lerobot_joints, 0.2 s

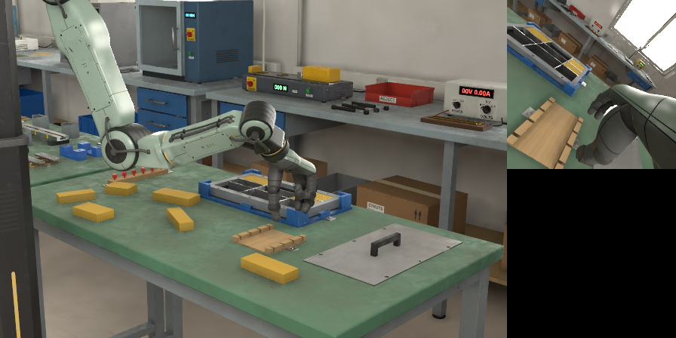R joints 56 16 95 35 -95 -61, 469 -352 96, 1 0 -100, 98 22 1, 69, tips 19 12 149, 31 100 150, 8 100 150, -13 48 80. Torso joints 751. Base. Camera -472 -1691 624, 51 82 -26, 85 -53 0
{"j1.pos": 55.8, "j2.pos": 16.2, "j3.pos": 95.2, "j4.pos": 34.6, "j5.pos": -94.5, "j6.pos": -60.5, "grip.pos": 60, "thumb_x.pos": 19.2, "thumb_y.pos": 12.1, "thumb_z.pos": 148.8, "index_x.pos": 30.8, "index_y.pos": 99.6, "index_z.pos": 149.9, "middle_x.pos": 8.5, "middle_y.pos": 99.8, "middle_z.pos": 149.7, "ring_x.pos": -13.3, "ring_y.pos": 48.2, "ring_z.pos": 79.9, "t1.pos": 750.7, "forward.pos": 0.0, "left.pos": 0.0, "turn_left.pos": 0.0}

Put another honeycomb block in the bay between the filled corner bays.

{"j1.pos": 62.7, "j2.pos": 17.7, "j3.pos": 92.9, "j4.pos": 35.8, "j5.pos": -97.8, "j6.pos": -65.9, "grip.pos": 60, "thumb_x.pos": 19.4, "thumb_y.pos": 11.7, "thumb_z.pos": 148.8, "index_x.pos": 30.8, "index_y.pos": 99.8, "index_z.pos": 149.9, "middle_x.pos": 8.4, "middle_y.pos": 100.0, "middle_z.pos": 149.7, "ring_x.pos": -13.3, "ring_y.pos": 48.2, "ring_z.pos": 80.0, "t1.pos": 750.8, "forward.pos": 0.0, "left.pos": 0.0, "turn_left.pos": 0.0}
